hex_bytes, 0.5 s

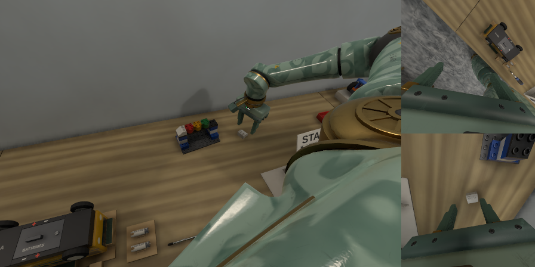R 176 532 482, 0 100 0, -67 0 74, 54. L -488 173 -118, 0 100 0, 71 0 71, 110. Base. Head -45 50. Camera 600, 0 77 64, 100 0 0

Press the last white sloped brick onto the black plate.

7AE87E9EA7F8815847837800800800800800800000800800800800800
